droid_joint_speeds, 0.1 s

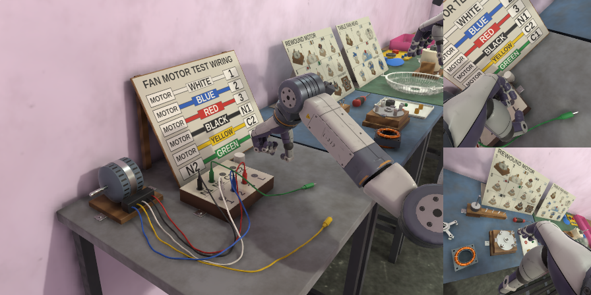R joints 101 15 -86 104 -115 93 -92, 520 43 1073, 0 0 -100, 100 0 0, 96, tips 15 -12 123, 21 106 124, 4 106 125, -13 107 122, -28 104 102. L joints -17 43 47 108 55 -85 4, 379 571 892, -2 -14 -99, -94 -33 6, 13, tips 17 -27 106, 17 -67 108, 7 -43 74, -10 -40 66, -22 -39 60. Torso joints 679. Camera -381 954 1326, 86 -27 -43, -30 -95 0

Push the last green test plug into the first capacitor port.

[0.00, 0.00, 0.00, 0.00, 0.00, 0.00, 0.00, 0.00, 0.000, 0.000, 0.000, 0.000, 0.000, 0.000, 0.000, 0.000, 0.000, 0.000, 0.000, 0.000, 0.000, 0.000, 0.000, -0.03, -0.34, 0.23, -0.09, 0.55, -0.01, -0.24, 0.86, 0.000, 0.000, 0.000, 0.000, 0.000, 0.000, 0.000, 0.000, 0.000, 0.000, 0.000, 0.000, 0.000, 0.000, 0.000, 0.000]
